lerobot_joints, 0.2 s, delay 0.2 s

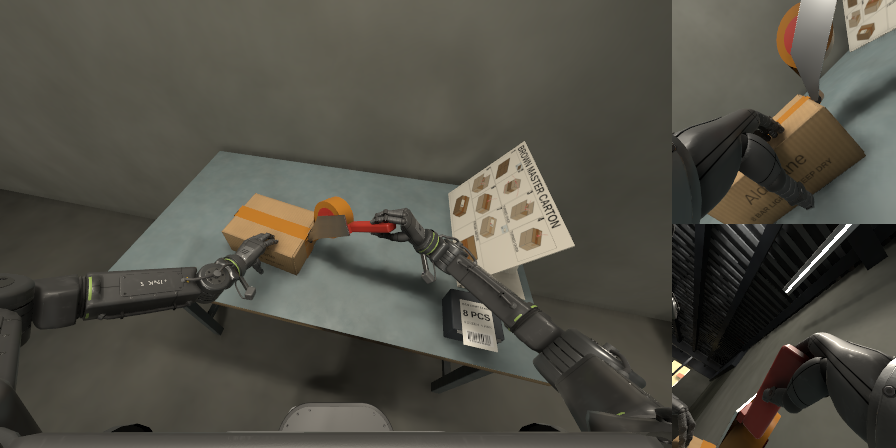R joints 25 36 -44 77 -3 61 59, 509 -96 253, 27 95 -16, 12 13 98, 18, tips 17 17 104, 19 50 104, 5 44 103, -8 36 47, -18 35 43. L joints 61 56 -110 100 -41 -30 120, 524 196 92, 41 -18 -90, -82 37 -44, 81, tips 13 10 103, 17 -86 105, 2 -89 105, -11 -90 102, -23 -88 85. Torso joints 800. Base. Head 0 50. Camera 128 -2 706, 64 0 -77, 0 -100 0
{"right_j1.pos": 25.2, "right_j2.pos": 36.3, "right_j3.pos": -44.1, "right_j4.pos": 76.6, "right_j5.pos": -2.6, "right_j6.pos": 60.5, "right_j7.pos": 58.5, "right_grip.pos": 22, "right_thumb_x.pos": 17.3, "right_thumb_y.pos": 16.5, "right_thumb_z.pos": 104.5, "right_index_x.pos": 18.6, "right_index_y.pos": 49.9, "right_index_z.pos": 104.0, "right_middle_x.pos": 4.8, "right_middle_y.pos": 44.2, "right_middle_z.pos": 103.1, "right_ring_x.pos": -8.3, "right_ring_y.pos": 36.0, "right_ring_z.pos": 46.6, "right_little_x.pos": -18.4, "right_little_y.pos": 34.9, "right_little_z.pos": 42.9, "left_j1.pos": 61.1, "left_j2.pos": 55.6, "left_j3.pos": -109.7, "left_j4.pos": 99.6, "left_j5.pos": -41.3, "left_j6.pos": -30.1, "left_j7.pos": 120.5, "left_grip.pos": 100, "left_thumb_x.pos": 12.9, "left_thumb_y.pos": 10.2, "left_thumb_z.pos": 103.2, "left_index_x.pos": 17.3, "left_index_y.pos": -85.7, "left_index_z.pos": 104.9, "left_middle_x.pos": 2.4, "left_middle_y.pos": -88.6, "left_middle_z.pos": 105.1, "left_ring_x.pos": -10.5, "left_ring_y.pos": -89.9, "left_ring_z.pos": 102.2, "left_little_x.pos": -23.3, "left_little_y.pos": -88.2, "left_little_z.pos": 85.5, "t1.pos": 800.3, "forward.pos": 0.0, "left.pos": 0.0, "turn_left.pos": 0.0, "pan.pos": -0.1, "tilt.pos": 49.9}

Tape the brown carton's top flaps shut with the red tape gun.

{"right_j1.pos": 25.4, "right_j2.pos": 31.6, "right_j3.pos": -44.4, "right_j4.pos": 69.0, "right_j5.pos": -2.8, "right_j6.pos": 66.2, "right_j7.pos": 55.9, "right_grip.pos": 4, "right_thumb_x.pos": 12.5, "right_thumb_y.pos": 61.5, "right_thumb_z.pos": 83.0, "right_index_x.pos": 17.2, "right_index_y.pos": 34.7, "right_index_z.pos": 97.8, "right_middle_x.pos": 4.7, "right_middle_y.pos": 40.8, "right_middle_z.pos": 101.6, "right_ring_x.pos": -8.2, "right_ring_y.pos": 35.8, "right_ring_z.pos": 46.9, "right_little_x.pos": -18.1, "right_little_y.pos": 34.9, "right_little_z.pos": 43.0, "left_j1.pos": 61.6, "left_j2.pos": 55.0, "left_j3.pos": -110.4, "left_j4.pos": 98.8, "left_j5.pos": -39.9, "left_j6.pos": -28.8, "left_j7.pos": 119.8, "left_grip.pos": 87, "left_thumb_x.pos": 12.9, "left_thumb_y.pos": 10.3, "left_thumb_z.pos": 103.2, "left_index_x.pos": 18.5, "left_index_y.pos": -75.3, "left_index_z.pos": 106.9, "left_middle_x.pos": 4.4, "left_middle_y.pos": -82.5, "left_middle_z.pos": 106.2, "left_ring_x.pos": -10.6, "left_ring_y.pos": -90.4, "left_ring_z.pos": 102.5, "left_little_x.pos": -23.3, "left_little_y.pos": -88.4, "left_little_z.pos": 85.8, "t1.pos": 799.8, "forward.pos": 0.1, "left.pos": 0.1, "turn_left.pos": 0.0, "pan.pos": -0.1, "tilt.pos": 49.9}
